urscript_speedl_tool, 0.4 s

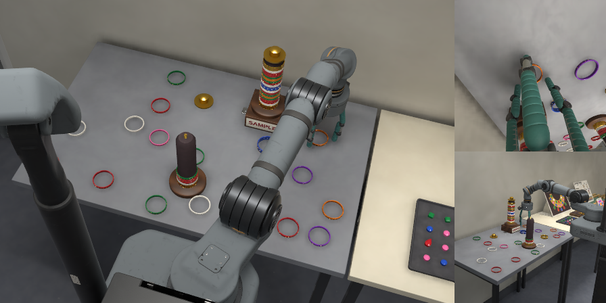R 308 1367 1063, -1 100 0, 28 0 -96, 75. Base. Camera 1388, 2 81 59, 100 -3 0

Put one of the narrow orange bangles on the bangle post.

speedl(in_tool([-0.001, 0.000, 0.008, 0.00, 0.00, 0.00]), a=5)
rq_move(147)
set_base([0.000, 0.000, 0.000])
